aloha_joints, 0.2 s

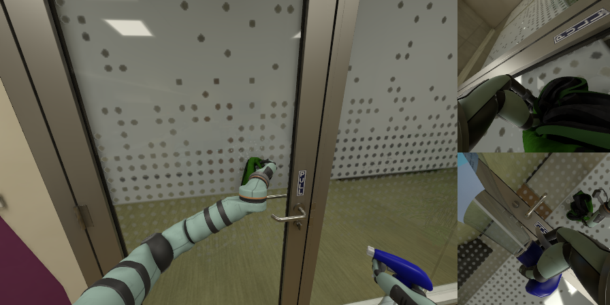R joints 55 68 -65 132 6 -78 30, 526 -210 329, 88 -46 -10, 47 88 0, 22, tips 14 22 104, 18 61 105, 4 53 105. L joints 64 35 -37 93 -4 -63 24, 689 150 488, 85 52 -9, -49 71 -50, 7, tips 9 -19 105, 17 -38 104, 3 -40 106. Torso joints 284. Base. Head 24 12. Camera 125 34 710, 87 40 -28, 41 -91 -4
[1.120, 0.618, -0.648, 1.625, -0.078, -1.091, 0.420, 0.08, 0.009, -0.019, 0.105, 0.017, -0.038, 0.104, 0.003, -0.040, 0.106, 0.963, 1.191, -1.139, 2.305, 0.099, -1.353, 0.529, 0.28, 0.014, 0.022, 0.104, 0.018, 0.061, 0.105, 0.004, 0.053, 0.105, 0.284, 0.000, 0.000, 0.000, 0.420, 0.209]

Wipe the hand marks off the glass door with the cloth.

[1.017, 0.752, -0.586, 1.779, -0.018, -1.081, 0.400, 0.00, 0.015, -0.052, 0.093, 0.015, -0.021, 0.095, 0.005, -0.029, 0.100, 0.967, 1.186, -1.139, 2.307, 0.109, -1.360, 0.525, 0.09, 0.014, 0.030, 0.103, 0.017, 0.058, 0.104, 0.004, 0.052, 0.104, 0.284, 0.000, 0.000, 0.000, 0.420, 0.210]
